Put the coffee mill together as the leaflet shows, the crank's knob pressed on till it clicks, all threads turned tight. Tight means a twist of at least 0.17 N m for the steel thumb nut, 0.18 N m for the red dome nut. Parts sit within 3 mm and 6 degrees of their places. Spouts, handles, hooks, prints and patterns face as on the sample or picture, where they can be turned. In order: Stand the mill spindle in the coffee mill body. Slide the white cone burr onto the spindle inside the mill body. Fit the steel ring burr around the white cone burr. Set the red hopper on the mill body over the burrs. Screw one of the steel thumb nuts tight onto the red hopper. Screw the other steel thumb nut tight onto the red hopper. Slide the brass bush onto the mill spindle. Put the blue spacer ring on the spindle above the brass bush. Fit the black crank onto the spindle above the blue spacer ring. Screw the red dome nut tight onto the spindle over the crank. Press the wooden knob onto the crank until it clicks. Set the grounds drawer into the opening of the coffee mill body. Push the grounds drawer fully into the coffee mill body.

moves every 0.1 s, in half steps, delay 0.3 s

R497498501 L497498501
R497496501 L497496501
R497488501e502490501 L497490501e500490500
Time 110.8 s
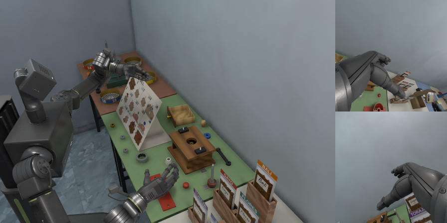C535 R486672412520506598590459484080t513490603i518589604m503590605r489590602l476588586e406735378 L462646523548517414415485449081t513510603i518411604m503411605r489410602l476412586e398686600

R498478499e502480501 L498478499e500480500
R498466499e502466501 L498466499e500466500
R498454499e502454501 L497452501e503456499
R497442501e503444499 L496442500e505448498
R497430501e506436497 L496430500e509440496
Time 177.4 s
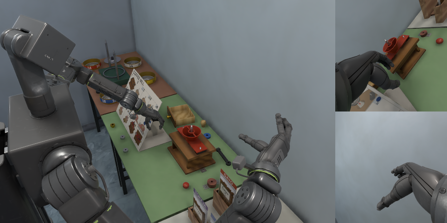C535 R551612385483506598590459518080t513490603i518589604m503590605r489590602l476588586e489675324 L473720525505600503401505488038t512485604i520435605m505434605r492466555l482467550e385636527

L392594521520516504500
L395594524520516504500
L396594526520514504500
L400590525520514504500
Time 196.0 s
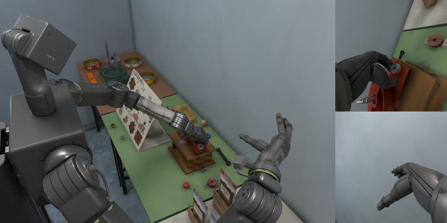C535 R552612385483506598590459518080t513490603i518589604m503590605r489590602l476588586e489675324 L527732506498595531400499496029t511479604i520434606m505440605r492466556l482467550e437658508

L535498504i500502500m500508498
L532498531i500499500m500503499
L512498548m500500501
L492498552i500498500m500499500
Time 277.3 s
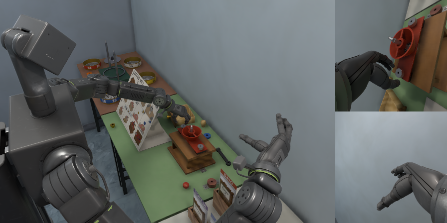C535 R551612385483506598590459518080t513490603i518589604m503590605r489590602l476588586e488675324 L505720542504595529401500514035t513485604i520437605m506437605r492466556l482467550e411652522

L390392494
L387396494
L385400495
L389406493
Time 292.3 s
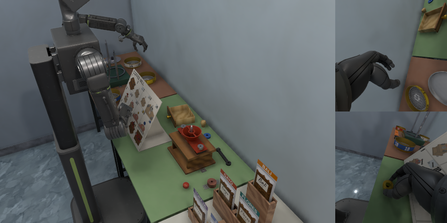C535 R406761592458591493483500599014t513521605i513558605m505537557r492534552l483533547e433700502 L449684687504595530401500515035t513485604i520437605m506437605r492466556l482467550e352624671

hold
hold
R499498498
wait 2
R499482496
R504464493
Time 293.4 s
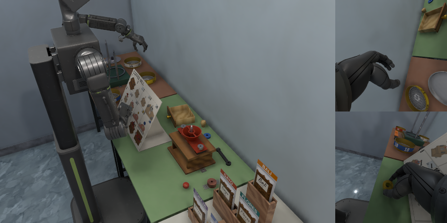C535 R406759592458591493483500599014t512520605i513558605m505537555r492534550l483533546e433700501 L449684687504595530401500515035t513485604i520437605m506437605r492466556l482467550e352624671

R601418429500524500500t501510498i501491498m500501499
R602416425500526500500t501511497i501489497r500501498l500500498e530472407
R601414422500528500500t501512497i501488497m500500498l500500498
R597412419500530500500t502513497i502487497m500500498r499501498
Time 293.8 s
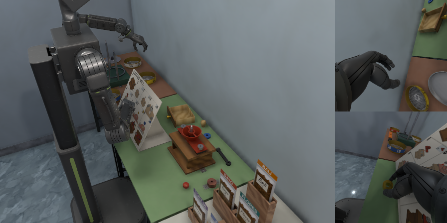C535 R415749586458591496491500600014t513521605i513558605m505537556r492535550l482534545e437698491 L449684687504595529401500515035t513485604i520437605m506437605r492466556l482467550e352624671

R593410418500532500500l500501499
R592408416500532500500
R591408413500534500500t501513497
R589408413500536500500
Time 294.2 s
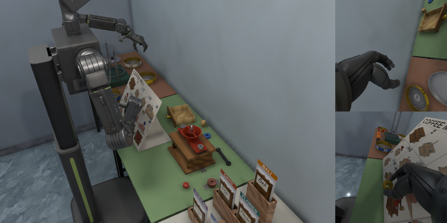C535 R431736575458591502506500600013t513521604i512558605m505537554r492536548l482534543e441693477 L449684687504595529401500515035t513485604i520437605m506437605r492466556l482467550e352624671

R587408412500538500500
R587408410500540500500
R587408410500544500500
R588410408500546500500
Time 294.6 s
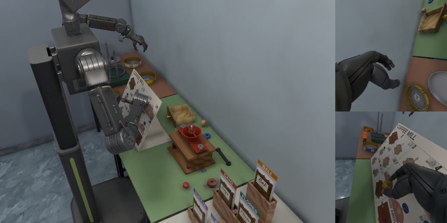C535 R445722562459591510524500597013t513521605i513557606m505537553r491536547l482535543e445685462 L449684687504595530401500515035t513485604i520437605m506437605r492466556l482467550e352624671

R587416410500548500500
R587422412500550500500e504370418
R585430418500552500500e502370432
R584438424500552500500e495380445
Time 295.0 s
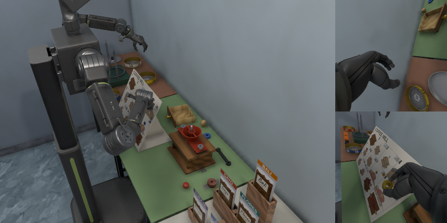C535 R459708549463591519545500589013t513521605i513557606m505537553r491536547l482535543e448670447 L449684687504595530401500515035t513485604i520437605m506437605r492466556l482467550e352624671

R581450431500552500500
R581462440500552500500
R584474445501552498500
R585484449501554498500
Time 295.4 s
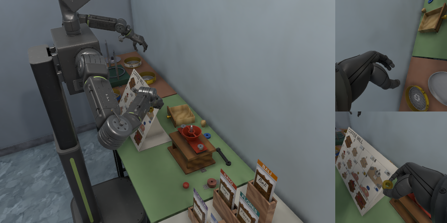C535 R473697536469591528568501573013t513521605i513557606m505537553r491536547l482535543e448650435 L449684687504595530401500515035t513485604i520437605m506437605r492466556l482467550e352624671

R588498454501554498500
R588510460500554500500
R590520469500554500500
R592530476500554500500
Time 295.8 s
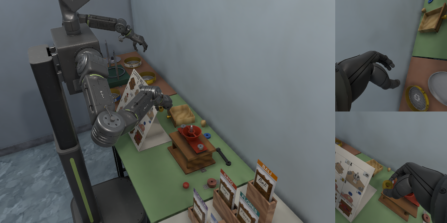C535 R486692528477591536585501553013t513521605i513558606m505537553r491536547l482535543e443647432 L449684687504595530401500515035t513485604i520437605m506437605r492466556l482467550e352624671

R594542483501554498500
R596552490499554498500
R592558497499552498500
R583560500498546499500
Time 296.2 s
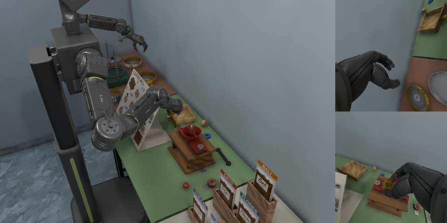C535 R500694523488591540596501527013t513521605i513558606m505537553r491536547l482535543e443653435 L449684687504595530401500515035t513485604i520437605m506437605r492466556l482467550e353624671

R561554505500534500500
R539546503t500512497
R518532501
R506518500
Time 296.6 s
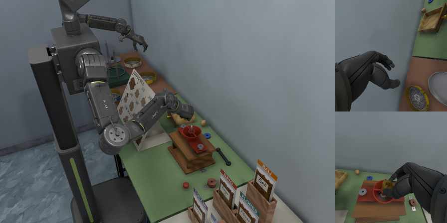C535 R515703522499591542600500500013t513521605i513558606m505537553r491536547l482535543e445667444 L449684687504595530401500515035t513485604i520437605m506437605r492466556l482467550e352624671

Rt500510498i501489497
R499502498501502498500t500506498i501493498
Rt500505499i501494499m500500501r500500501l500499501
Rm500500502r500499502l500499502
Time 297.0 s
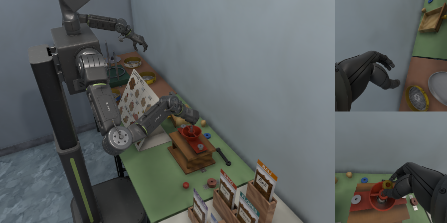C535 R520709523503591542600501492013t513521605i513558606m505537553r491536547l482535543e446673449 L449684687504595530401500515035t513485604i520437605m506437605r492466556l482467550e352624671

R498498499t501507499
Rm500500502
hold
hold
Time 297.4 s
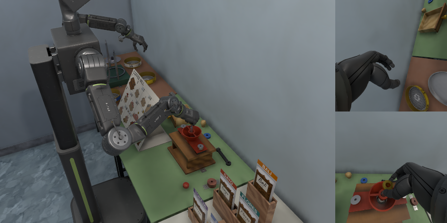C535 R520709523504591542600500491014t512520605i513558606m505537554r491536548l482534544e445673449 L449684687504595530401500515035t513485604i520437605m506437605r492466556l482467550e352624671

R499508498502500501500
R499518498
R497528497504500501500
R496534499
R498540499
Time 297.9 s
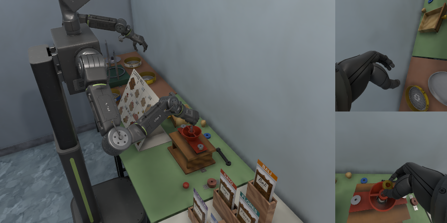C535 R520709523504591542600500491014t512521605i513558606m505537556r491535549l481534545e445673449 L449684687504595530401500515035t513485604i520437605m506437605r492466556l482467550e352624671

R498544499
R498542499e495512509
R498534499
R499526498
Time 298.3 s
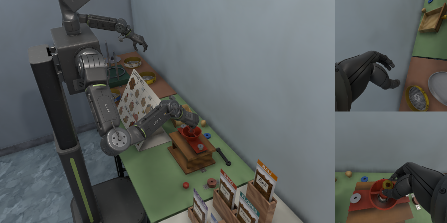C535 R520714523503590543600501491014t512521605i513558606m505537556r491535549l481534545e443675450 L449684687504595530401500515035t513485604i520437605m506437605r492466556l482467550e352624671

R499520498
R499518498
R499514498
R498510499
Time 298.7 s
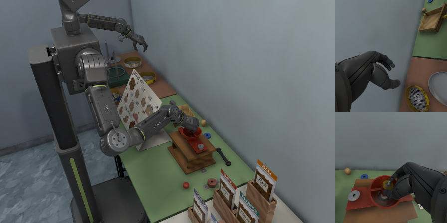C535 R520720523503590544600501491014t512521605i513558606m505537556r491535549l481534545e442677451 L449684687504595530401500515035t513485604i520437605m506437605r492466556l482467550e352624671

hold
hold
hold
hold
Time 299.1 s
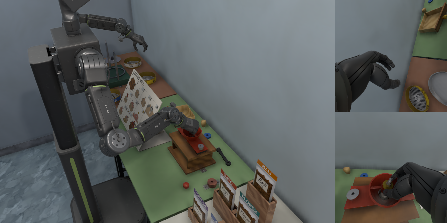C535 R520722523503590544600501491014t512521605i513558606m505537556r491535549l481534545e442678452 L449684687504595530401500515035t513485604i520437605m506437605r492466556l482467550e352624671

hold
Rt502506499r500500501l501500501
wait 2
Rt500503499i500497499
Rt499500500i500501500r500500499l500500499
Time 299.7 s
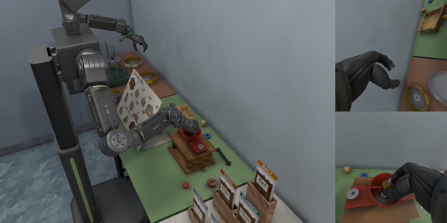C535 R520723523503590543600501491014t513521605i513558606m505537556r491535550l482534545e442678452 L449684687504595530401500515035t513485604i520437605m506437605r492466556l482467550e352624671

Rt499499500
Rt499499500i500502500
Rt500498500i500502500
Rt500497500i500503500
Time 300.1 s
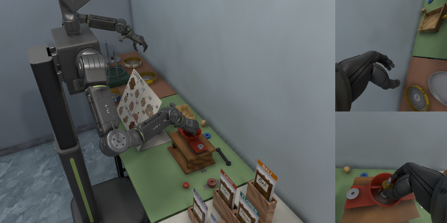C535 R520723523503590543600501491015t514520605i513558606m505537556r491535550l482534545e442678452 L449684687504595530401500515035t513485604i520437605m506437605r492466556l482467550e352624671

Rt500495500i500505500m500499502r500500502l500500501
Rm500499504r500500503
Ri500502500m500500505l501498503
Rm500500504l501498503
Rm500500503r500500502
